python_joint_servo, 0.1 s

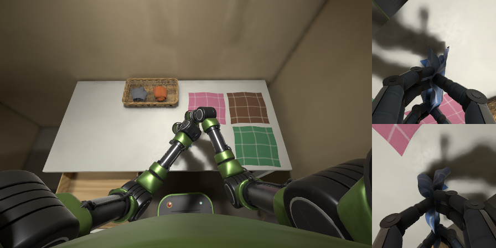R joints -15 6 85 26 -59 143, 522 -53 942, -5 5 -100, -69 -72 0, 0, tips 0 -8 142, 12 8 145, -12 7 145. L joints -39 5 85 -40 -84 -91, 467 -1 942, 6 -6 -100, 69 72 0, 0, tips 0 6 142, 12 -7 144, -12 -7 144. Torso joints 827. Base. Head -3 62. Camera 98 -4 1814, 47 -2 -88, -5 -100 0
right.servo_j([-0.257, 0.097, 1.486, 0.460, -1.035, 2.495])
right.gripper.move(0.000)
right.move_thumb(0.000, -0.008, 0.142)
right.move_index(0.012, 0.008, 0.145)
right.move_middle(-0.012, 0.007, 0.145)
left.servo_j([-0.677, 0.091, 1.491, -0.693, -1.461, -1.589])
left.gripper.move(0.000)
left.move_thumb(0.000, 0.006, 0.142)
left.move_index(0.012, -0.007, 0.144)
left.move_middle(-0.012, -0.007, 0.144)
torso.move(0.827)
base.move(0.000, 0.000, 0.000)
head.move(-0.052, 1.082)

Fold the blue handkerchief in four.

right.move_thumb(0.000, 0.001, 0.138)
right.move_index(0.012, 0.001, 0.142)
right.move_middle(-0.012, 0.000, 0.142)
left.servo_j([-0.677, 0.089, 1.495, -0.693, -1.463, -1.590])
left.move_thumb(0.000, -0.001, 0.138)
left.move_index(0.012, -0.001, 0.141)
left.move_middle(-0.012, -0.001, 0.142)
